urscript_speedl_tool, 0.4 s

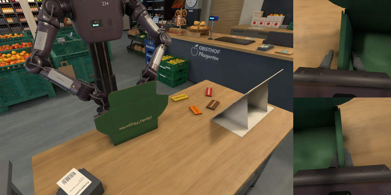R -235 619 636, 15 94 -30, -88 -1 -48, 9. L -8 619 758, 17 94 -29, -88 1 -47, 46. Base. Camera 1427, -2 53 85, 100 5 0

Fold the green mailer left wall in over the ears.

speedl(in_tool([0.000, -0.001, -0.001, 0.00, 0.00, 0.00]), a=5) # right
rq_move(255) # right
speedl(in_tool([-0.001, -0.002, 0.001, 0.02, 0.00, 0.01]), a=5) # left
rq_move(255) # left
set_base([0.000, 0.000, 0.000])
